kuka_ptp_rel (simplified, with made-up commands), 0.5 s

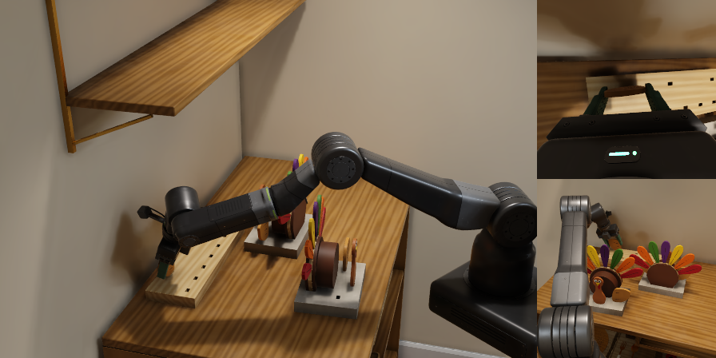R joints -56 75 31 -26 61 28, 625 580 74, 45 -2 -89, 54 -79 29, 66. Torso joints 456. Base. Camera -725 1341 1046, 70 -56 -44, -63 -77 -2

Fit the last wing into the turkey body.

PTP_REL {A1 -0.62, A2 -6.53, A3 3.64, A4 0.48, A5 2.63, A6 -0.67}
GRIP(56.4)
